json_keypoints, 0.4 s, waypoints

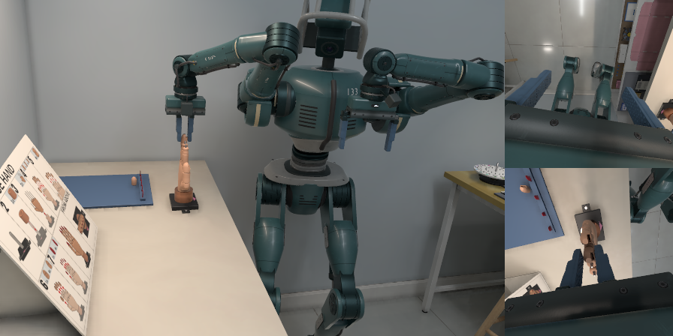R 136 -428 212, -2 -1 -100, -21 98 -1, 19. L 350 45 280, 0 0 -100, 0 -100 0, 110. Base. Camera 1390 -327 586, -94 8 -34, 6 100 7
{"right": {"points": [138.3, -426.9, 331.9, 140.1, -447.5, 212.0, 132.0, -409.2, 211.7]}, "left": {"points": [349.6, 44.8, 400.4, 349.7, -20.3, 280.4, 349.6, 109.7, 280.4]}, "base": [0.0, 0.0, 0.000]}

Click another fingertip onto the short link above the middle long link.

{"right": {"points": [138.3, -427.8, 340.8, 141.4, -454.1, 221.1, 130.9, -404.5, 220.7]}, "left": {"points": [349.6, 44.7, 400.3, 349.7, -20.3, 280.3, 349.6, 109.7, 280.3]}, "base": [-0.1, -0.1, 0.000]}
